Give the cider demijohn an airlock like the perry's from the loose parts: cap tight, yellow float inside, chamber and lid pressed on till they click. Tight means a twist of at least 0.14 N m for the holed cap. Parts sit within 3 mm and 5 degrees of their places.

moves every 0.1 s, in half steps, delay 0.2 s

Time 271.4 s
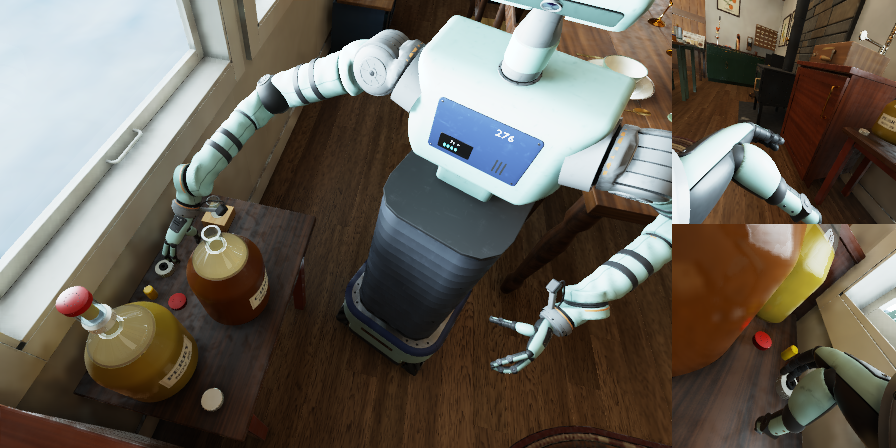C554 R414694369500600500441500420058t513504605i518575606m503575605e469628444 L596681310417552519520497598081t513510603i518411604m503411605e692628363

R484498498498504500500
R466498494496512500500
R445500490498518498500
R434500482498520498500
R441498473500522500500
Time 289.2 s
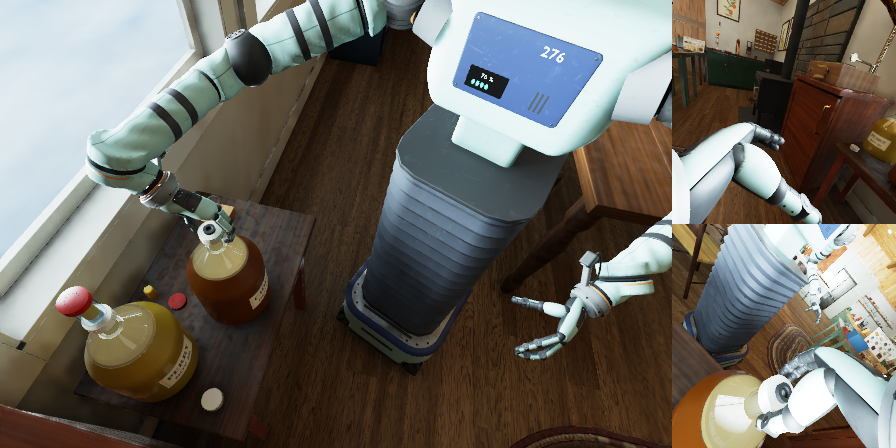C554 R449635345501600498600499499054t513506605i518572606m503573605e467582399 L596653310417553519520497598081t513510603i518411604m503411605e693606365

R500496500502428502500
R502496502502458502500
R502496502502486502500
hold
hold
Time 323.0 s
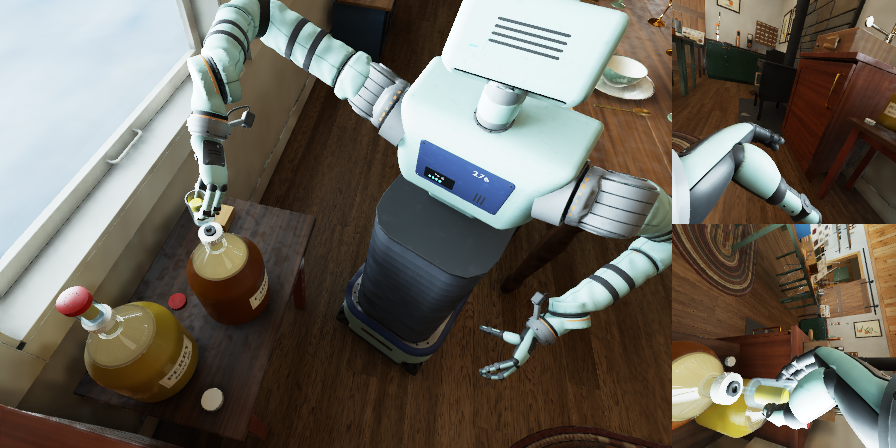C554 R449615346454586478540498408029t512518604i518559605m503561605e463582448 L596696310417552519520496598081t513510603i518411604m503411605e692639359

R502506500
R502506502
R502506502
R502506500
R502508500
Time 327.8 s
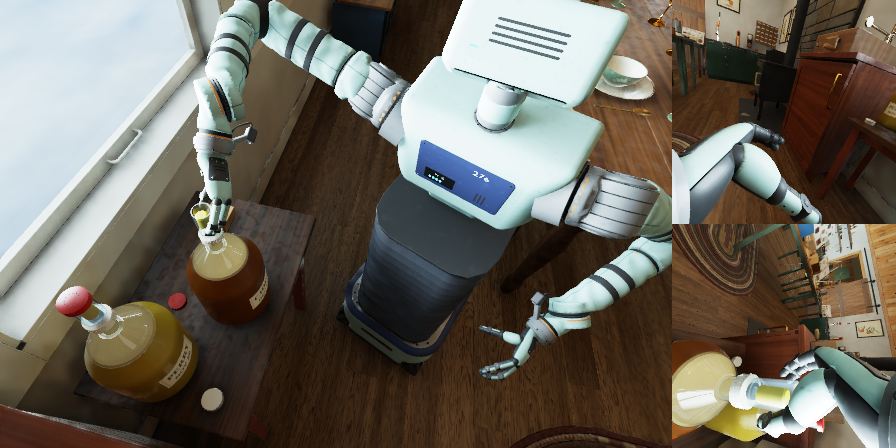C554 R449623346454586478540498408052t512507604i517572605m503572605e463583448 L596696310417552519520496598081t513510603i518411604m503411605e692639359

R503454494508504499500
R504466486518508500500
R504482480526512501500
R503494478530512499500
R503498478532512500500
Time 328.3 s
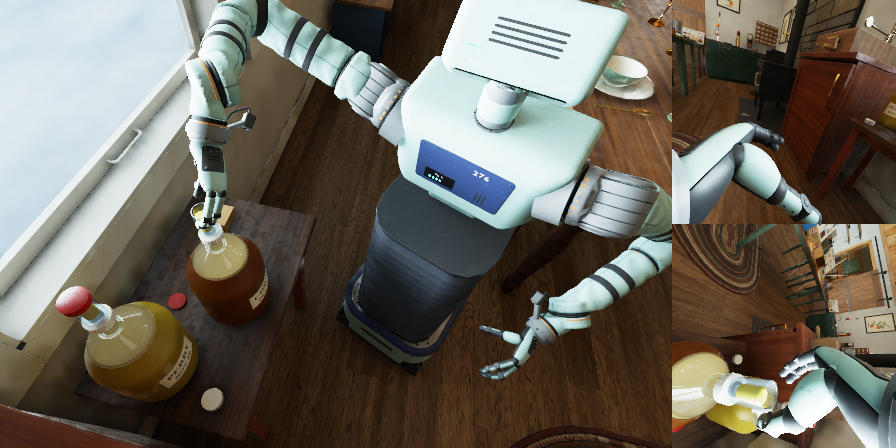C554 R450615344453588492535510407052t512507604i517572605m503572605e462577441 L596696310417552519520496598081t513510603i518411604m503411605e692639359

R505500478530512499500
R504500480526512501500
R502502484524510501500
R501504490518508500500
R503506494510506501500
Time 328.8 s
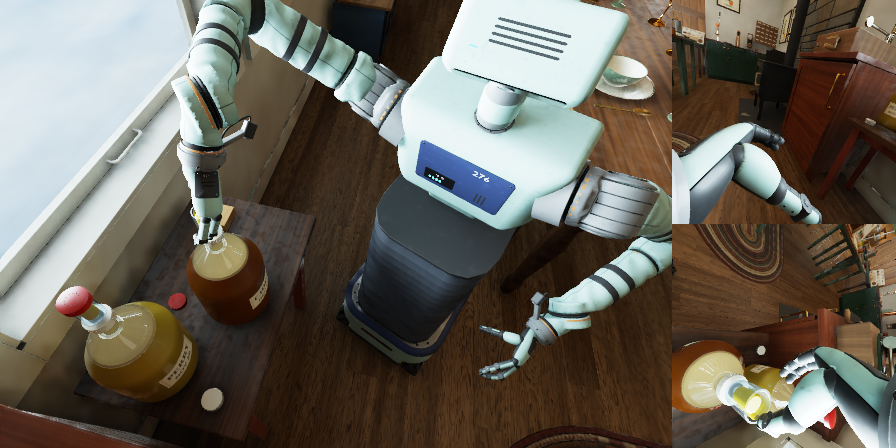C554 R450616339454586521525535410052t512507604i517572605m503572605e463568422 L596696310417552519520496598081t513510603i518411604m503411605e692639359

R502508498504502500500
R500510502502500500500
R500512502
R502512500
R502510502
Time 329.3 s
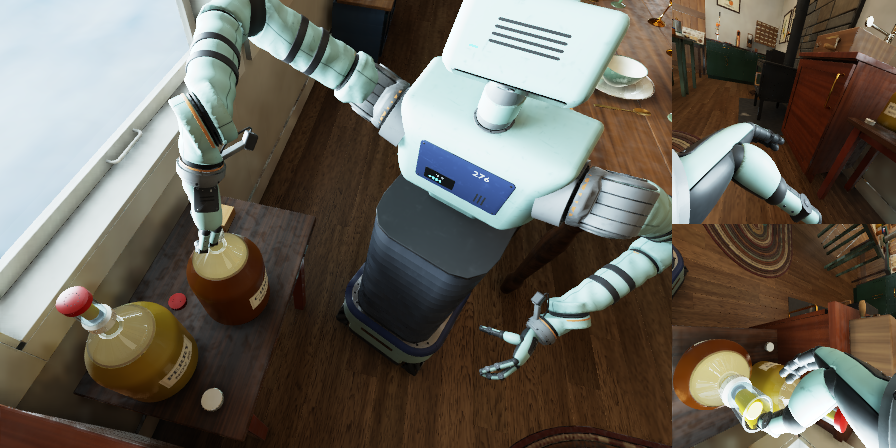C554 R450619338455585527523541411052t512507604i517572605m503572605e464567418 L596696310417552519520496598081t513510603i518411604m503411605e692639359

R502510502
R502510502
R502508502
R502504502
R504500502t501501500
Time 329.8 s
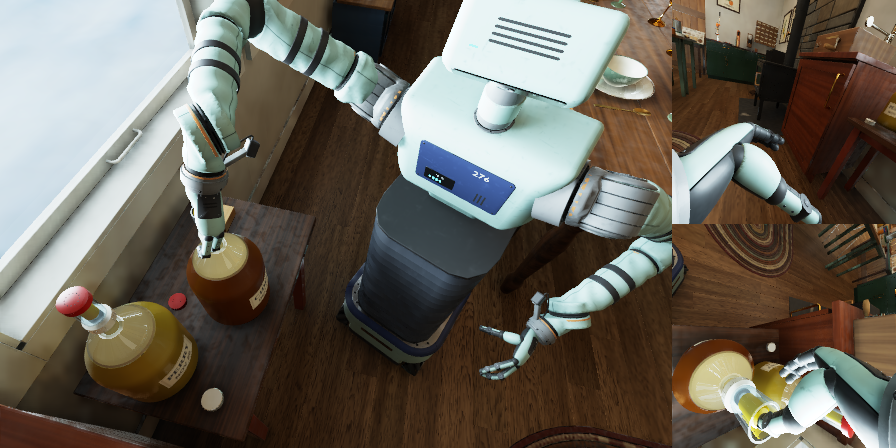C554 R450622338455585527523540411052t512507604i517572605m503572605e463568418 L596696310417552519520496598081t513510603i518411604m503411605e692639359

R506498503
hold
R504498502t502502501
R506498503
hold
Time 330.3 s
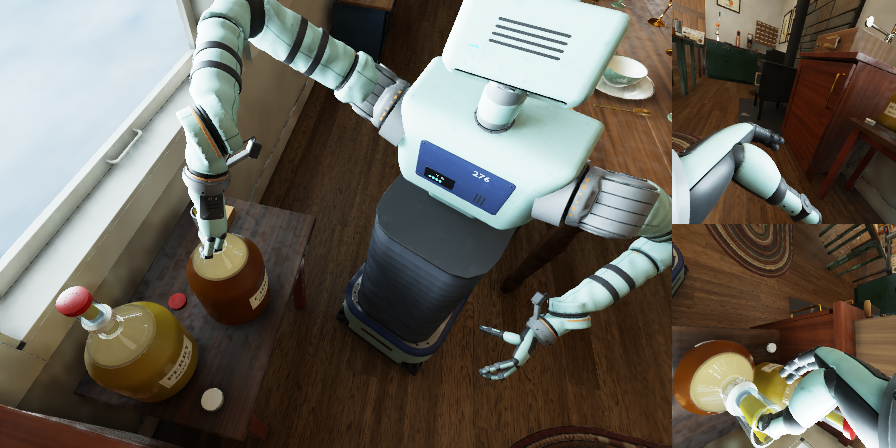C554 R451623338455585527523541411053t511506604i517572605m503572605e463568418 L596696310417552519520496598081t513510603i518411604m503411605e692639359

R502496502t503503500
R500484502e498504500
R500472502t503503500
R502466502t501500500
R502464502t499499500
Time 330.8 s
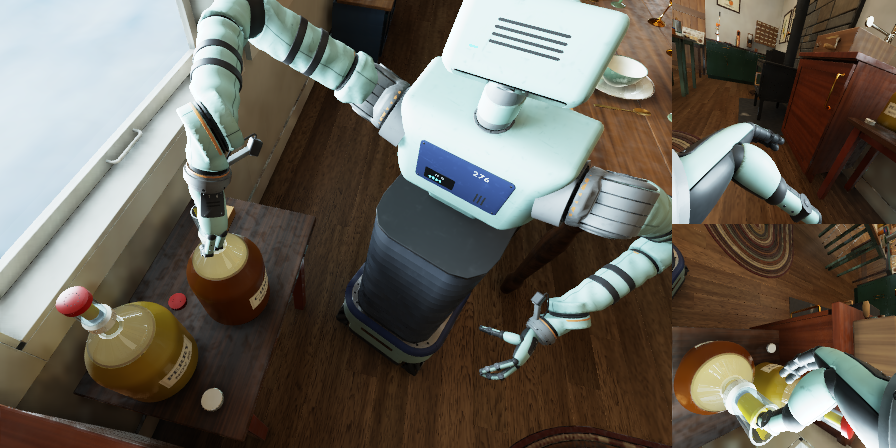C554 R451620338455585527523540412050t514509605i517572605m503572605e463568419 L596696310417552519520496598081t513510603i518411604m503411605e692639359

R502466502
R502470500
R502482500
R502492502
hold
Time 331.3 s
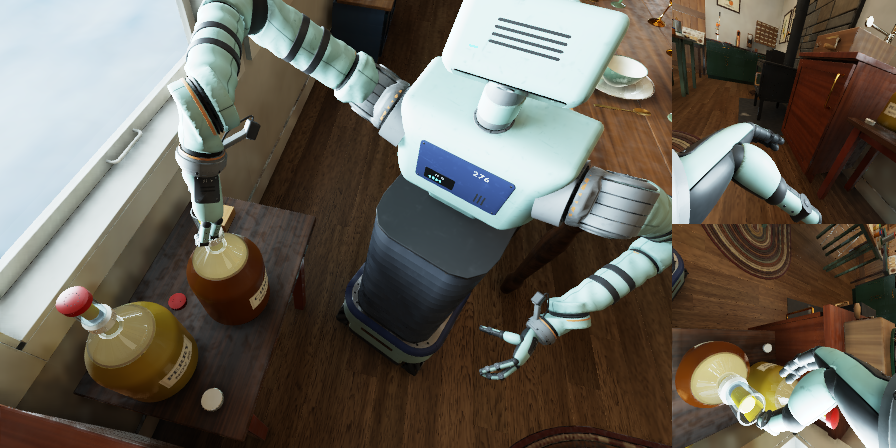C554 R452613338455585527523540411051t513508605i517572605m503572605e464566419 L596696310417552519520496598081t513510603i518411604m503411605e692639359

hold
hold
R500478518494500501500t500497500i500502500m500503500
R498458536488500503500
R496440552483500504500
R495426564479500504500
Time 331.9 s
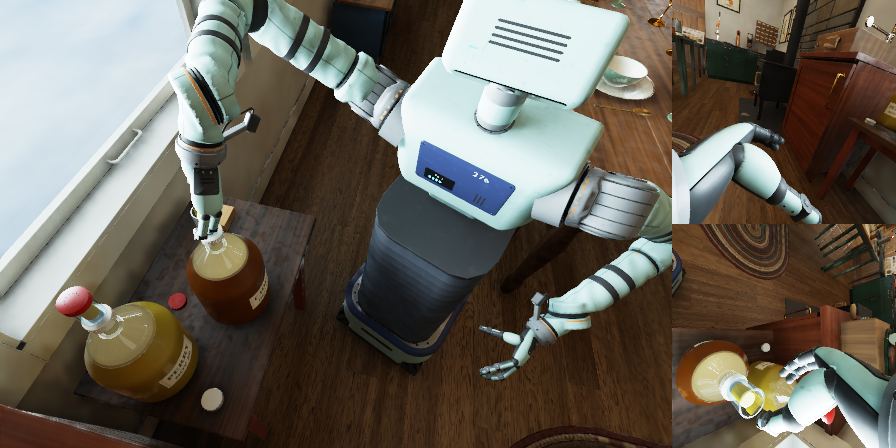C554 R451608341454586523523536410054t513506605i517573605m503573605e464567424 L596696309417552519520496598081t513510603i518411604m503411605e692639359

R494422572477500503500
R489426575475500503500
R480438582474500499500
R468456589472500495500
R453486589473500491500e510574570
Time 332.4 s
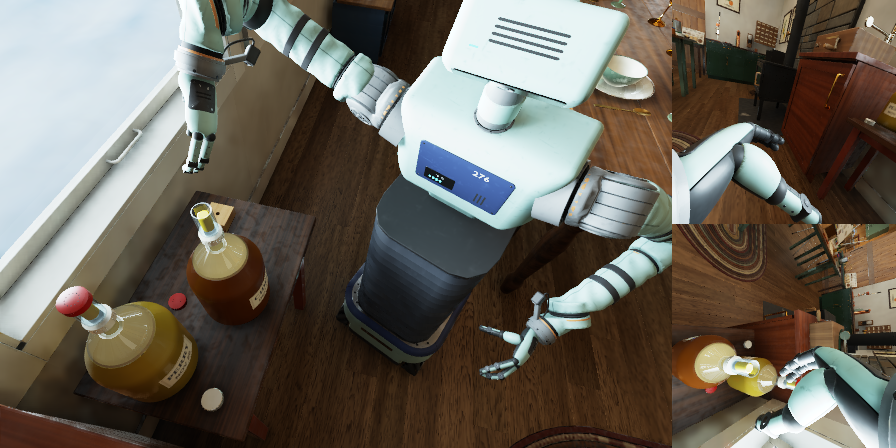C554 R448589361452588502523515404056t513505605i517573605m503574605e464579446 L596696310417552519520496598081t513510603i518411604m503411605e692639359

R444514586475498489500e517578566
R441536578480496486500
R440550568484496484500
R441558558486496484500
R442566550486496484500
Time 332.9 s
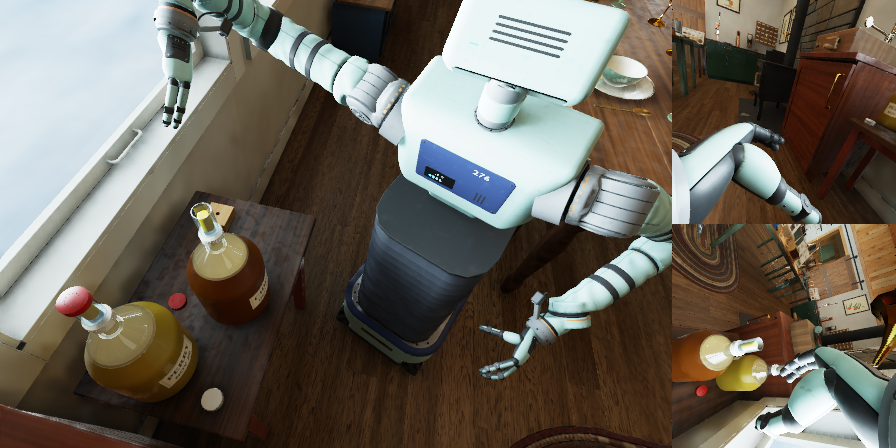C554 R433595382463591480525489404056t513505605i517573605m503574605e468601463 L596696310417552519520496598081t513510603i518411604m503411605e692639359

R446574536488498484500
R454582519494500485500
R464588496500500486500
R473588475501502488500
R483586458505502491500
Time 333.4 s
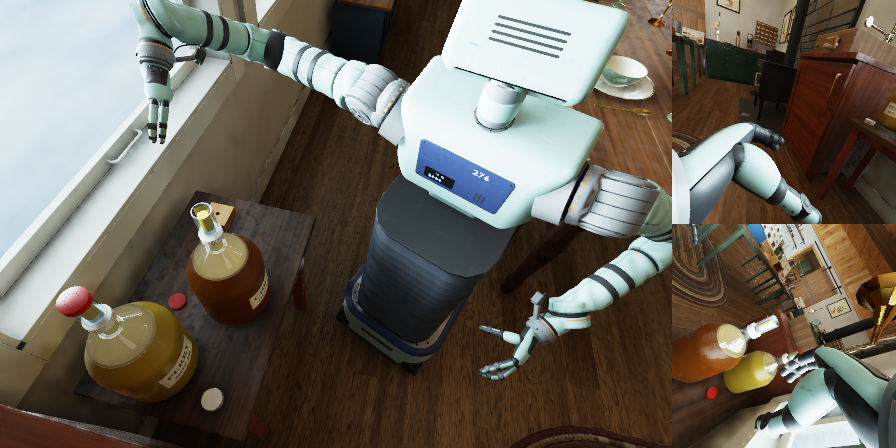C554 R419618389478593471525477406056t513505605i517573605m503574605e469613465 L596696310417553519520496598081t513510603i518411604m503411605e692639359

R492582449509502493500
R496580443511504495500
R497580441511504495500
R497578441509502493500
R497578441509502493500
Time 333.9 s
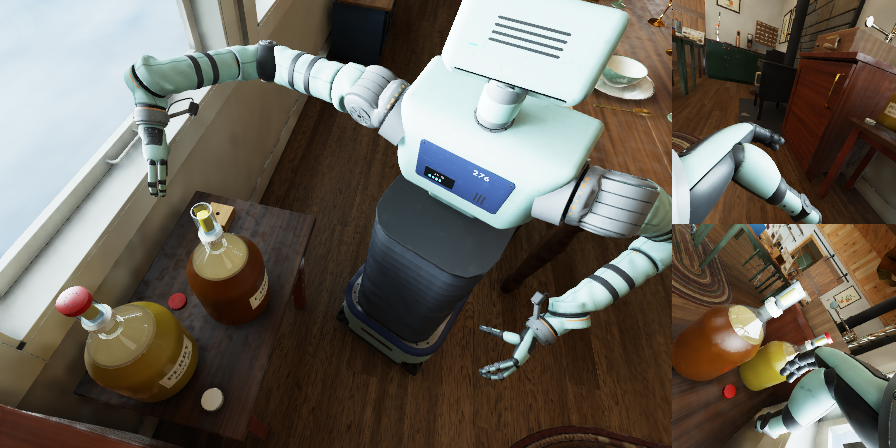C554 R415643375486597479521483404056t513505605i517573605m503574605e464616457 L596696310417553519520496598081t513510603i518411604m503411605e692639359

R495580441509504495500
R495578441509504495500
R495578441509504495500
R495578441509502495500
R497578439509502495500
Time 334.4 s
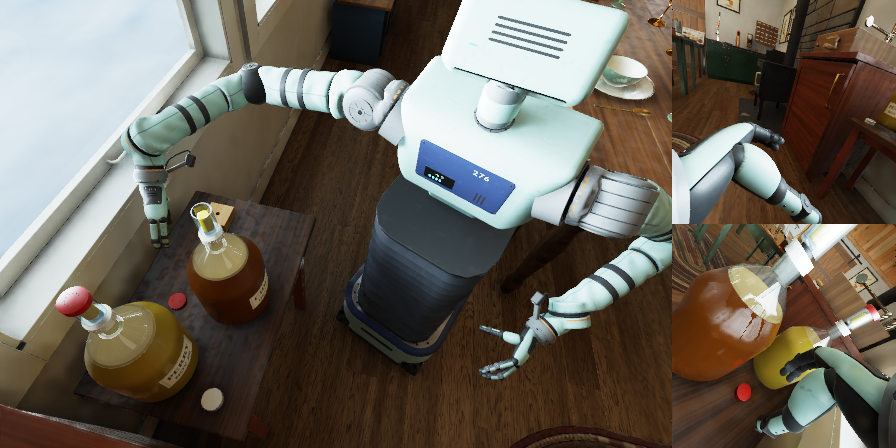C554 R414667359492599489518490402056t513505605i517573605m503574605e457625441 L596696310417553519520496598081t513510603i518411604m503411605e692639359

R497578441511504495500
R496574445511504495500
R496566449509502495500
R497550459506502497500
R497534473
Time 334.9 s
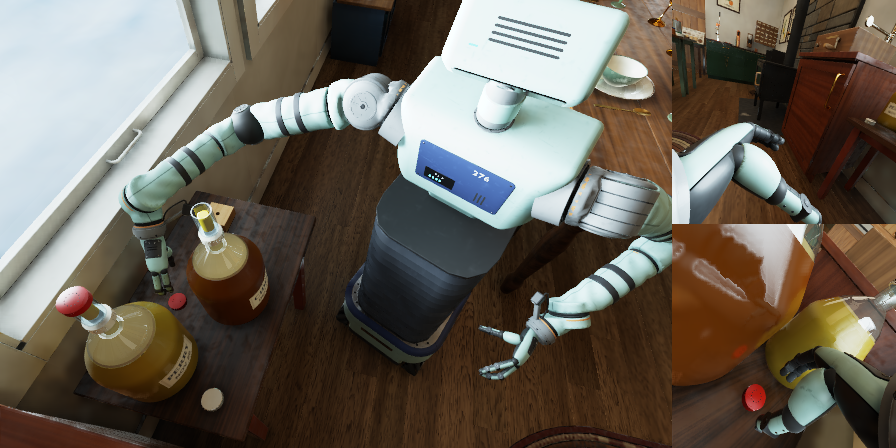C554 R412689343500600498516498401056t513505605i517573605m503574605e456637419 L596696310417553519520496598081t513510603i518411604m503411605e692639359

R499514488502502500500
hold
R502496500
hold
hold
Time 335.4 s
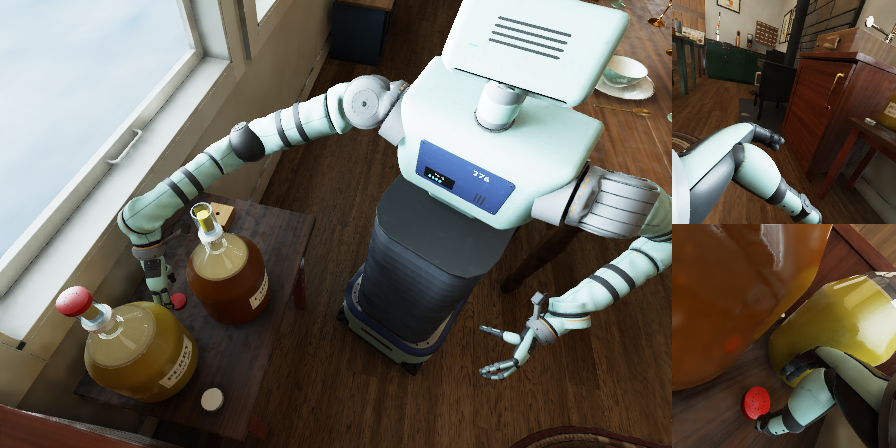C554 R412694340500600500515500401056t513505605i517573605m503574605e456639413 L596696310417552519520496598081t513510603i518411604m503411605e692639359

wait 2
R502496502500500502500
R500496500
hold
R502498500
hold
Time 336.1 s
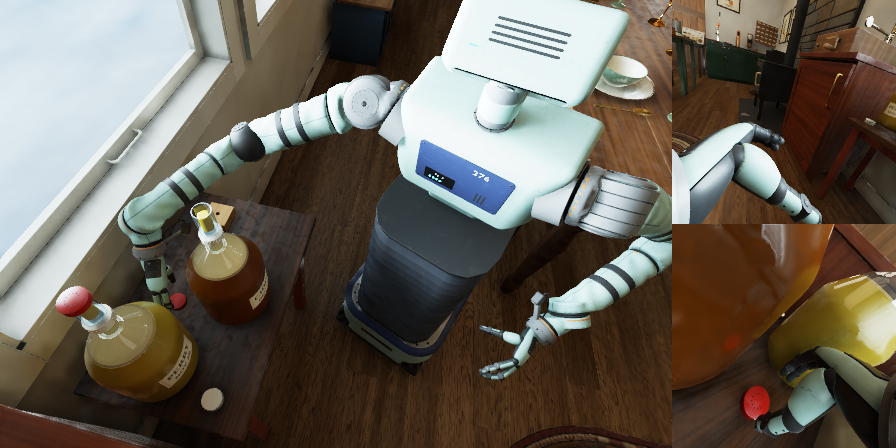C554 R412694339500600500515500401056t513505605i517573605m503574605e456639413 L596696310417552519520496598081t513510603i518411604m503411605e692639359

hold
hold
R502496502498500500500
hold
hold
R502496500
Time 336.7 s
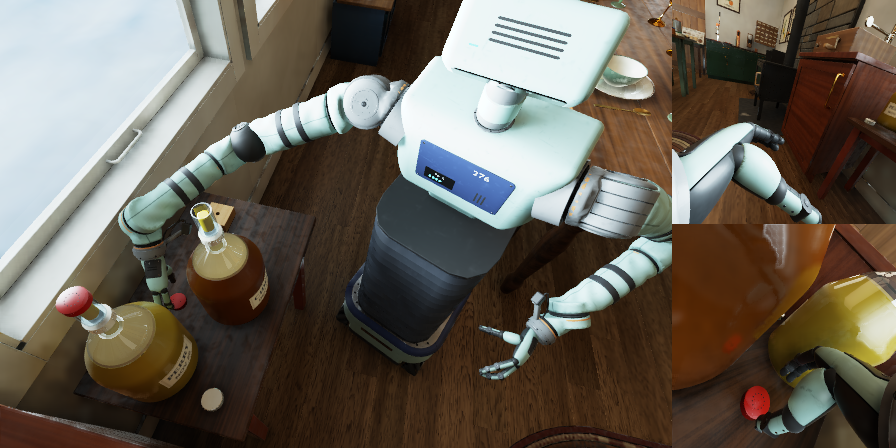C554 R412695339500600500515500401056t513505605i517573605m503574605e457640413 L596696310417552519520496598081t513510603i518411604m503411605e692639359

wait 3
R502496500
hold
R502496498
hold
R502496502
hold
hold
R502496500
